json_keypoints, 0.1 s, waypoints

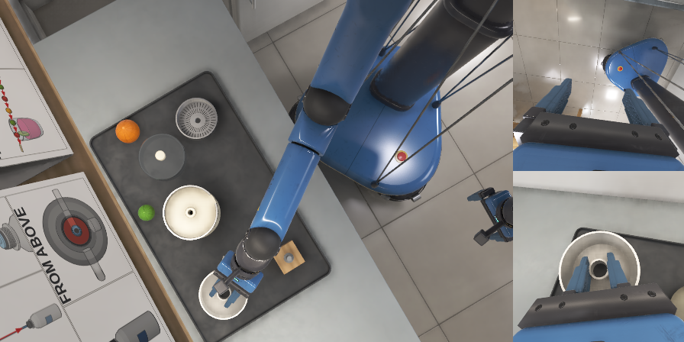R 756 -179 68, 71 -6 -71, -9 -100 0, 32. L 274 273 56, 3 1 -100, -54 -84 -2, 94. Base. Camera 577 -200 1354, -9 -5 -99, -51 86 1
{"right": {"points": [671.5, -171.6, 152.2, 758.5, -152.9, 67.6, 753.9, -204.9, 67.5]}, "left": {"points": [270.9, 271.9, 176.0, 243.8, 224.7, 54.8, 305.2, 320.7, 57.3]}, "base": [0.0, 0.0, 0.000]}

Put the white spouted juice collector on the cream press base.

{"right": {"points": [660.5, -181.6, 182.2, 748.0, -177.1, 97.6, 740.0, -218.2, 97.5]}, "left": {"points": [270.9, 272.3, 176.7, 243.9, 225.1, 55.5, 305.2, 321.1, 58.0]}, "base": [-0.1, 0.3, 0.000]}
